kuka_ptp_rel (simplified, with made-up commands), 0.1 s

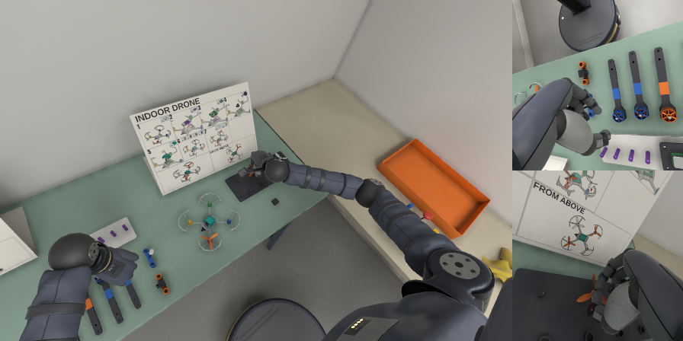R joints 54 33 -63 88 19 -81 75, 652 -213 39, 10 -4 -99, 90 -43 11, 0, tips 18 36 106, 19 53 108, 6 44 67, -10 40 59, -21 40 53. L joints 85 55 -87 86 95 -83 -125, 578 329 122, 56 12 -82, 72 42 55, 16, tips 15 -25 124, 15 -69 126, 7 -43 74, -10 -40 66, -21 -39 59. Torso joints 718. Base. Camera 303 214 845, 35 -44 -83, -61 -78 16

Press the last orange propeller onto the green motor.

R: PTP_REL {A1 -0.75, A2 1.11, A3 -0.39, A4 2.76, A5 -2.62, A6 2.02, A7 1.13}
R: GRIP(0.4)
L: PTP_REL {A1 -0.03, A2 -0.03, A3 -0.01, A4 -0.13, A5 0.02, A6 0.02, A7 -0.09}
L: GRIP(15.2)
